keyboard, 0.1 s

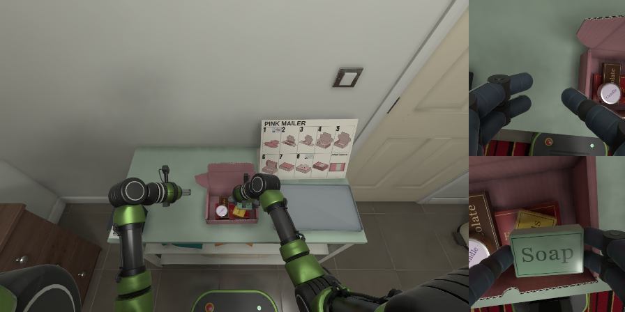R 41 888 373, 5 99 12, 100 -4 -4, 57, tips 0 -36 145, 12 37 147, -12 37 147. L -209 746 355, -1 90 44, 100 0 2, 26, tips 0 22 145, 12 -21 146, -12 -21 147. Base. Head 0 54. Camera 985, 0 82 57, 100 0 0

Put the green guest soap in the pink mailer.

R> a1 x15 L> x1
